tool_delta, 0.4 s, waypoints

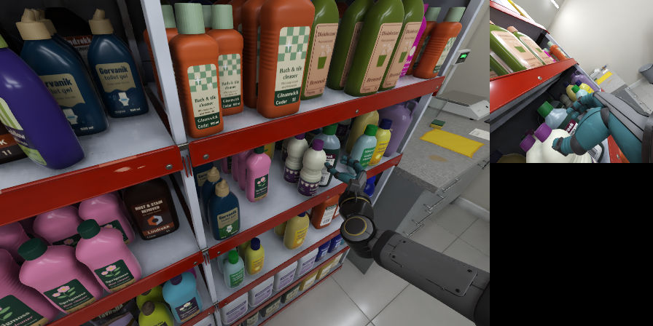R 250 335 453, -40 -4 92, 92 1 40, 44, tips 13 11 104, 20 68 105, 5 68 105. Base. Head 23 36. Camera 1573, 0 59 80, 100 0 0

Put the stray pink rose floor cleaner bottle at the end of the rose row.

R492485463482488500501t500500500i500500500m500500500
